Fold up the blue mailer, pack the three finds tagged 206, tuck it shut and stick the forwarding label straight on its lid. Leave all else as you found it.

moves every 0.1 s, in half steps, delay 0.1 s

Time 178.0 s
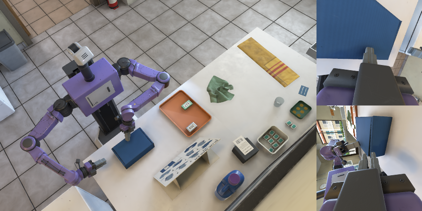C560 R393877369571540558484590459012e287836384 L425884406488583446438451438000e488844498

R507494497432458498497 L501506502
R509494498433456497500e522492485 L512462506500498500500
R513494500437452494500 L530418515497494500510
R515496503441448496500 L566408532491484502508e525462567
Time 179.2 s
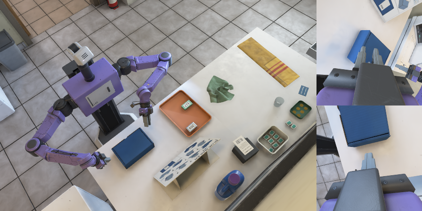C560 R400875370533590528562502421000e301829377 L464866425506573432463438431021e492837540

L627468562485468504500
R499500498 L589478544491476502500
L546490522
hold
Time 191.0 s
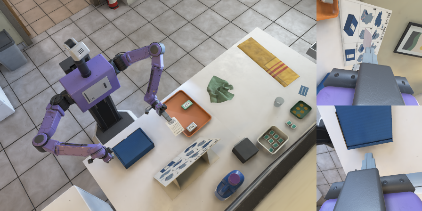C560 R406876374515598513563500423000e312824382 L495867430561506421504400496000e480805533

R567506478477500526500e617484512 L362510439508500507500
R550502483482500519500 L363510438509498508500
L364510439509498508500
L362508439511498507500
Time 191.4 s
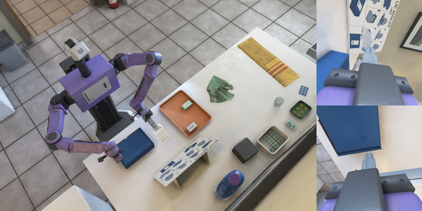C560 R416877371500600501564501423000e332821383 L471869419562512422508401491000e475802511

L359508439511500507500
R497500500 L359508439509500508500
L364508439509498508500
L366508441509498508500
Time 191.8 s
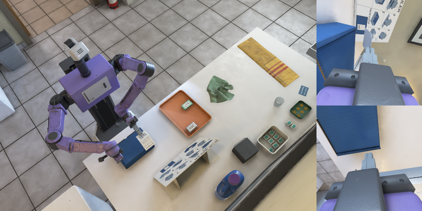C560 R416877370500600500564500423000e333821384 L447870408562520424512402485000e464803491

L367508443509498508500
L399506458507500505500
L444504478
L485500494
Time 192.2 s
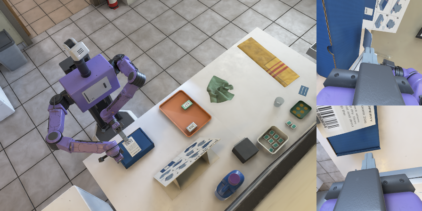C560 R416877370500600500564500423000e333821384 L426872399562526426516403480000e449806476

hold
hold
hold
hold
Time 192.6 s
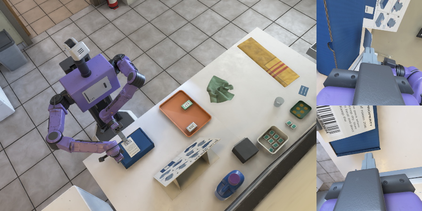C560 R417877371500600500564500423000e333821384 L425872399562526426517403480000e448807475

hold
R499500498
hold
hold
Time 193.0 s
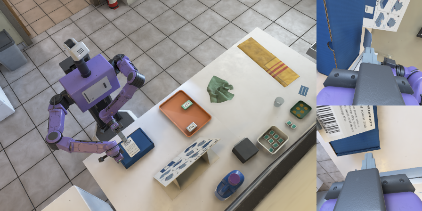C560 R416877370500600500564500423000e333821384 L425872399562526426516403480000e448807475

hold
hold
hold
R521506519 L497518502
R542512540 L491536505
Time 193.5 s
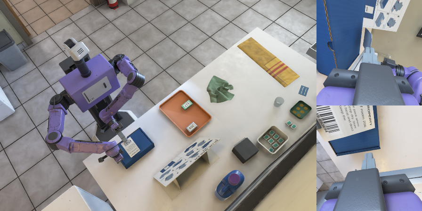C560 R416877370500600500564500423000e333821384 L425872399562526426516403480000e448807475

R571518563 L486548508
R586520572e578506524 L487546513e488528482
R582522570e577512526 L488540514e490524485
R566526557 L491534515
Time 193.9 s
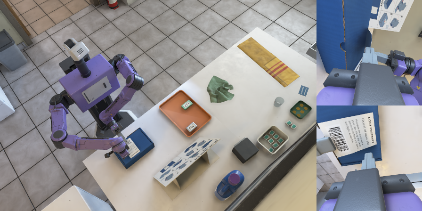C560 R424879377500600500564500423000e343820386 L424877400562526426516403480000e446810472

R539530533 L492526509
R517536515 L494518505
R502536503 L497510502
R500532500
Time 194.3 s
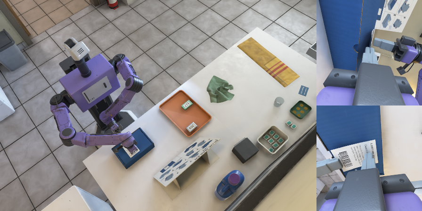C560 R435885386500600500564500423000e351823389 L422884402562526426516403480000e444813470

R500522500
L498500501500500500513
L498496501
L497492502
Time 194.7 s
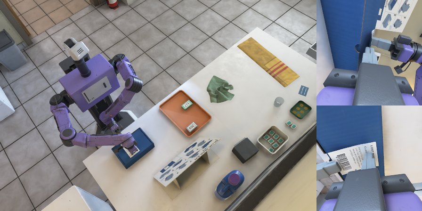C560 R435888386500600500564499423000e351824389 L422884402562525426516403480008e444814470

L492490509
L487492518
L475490530
L467488539
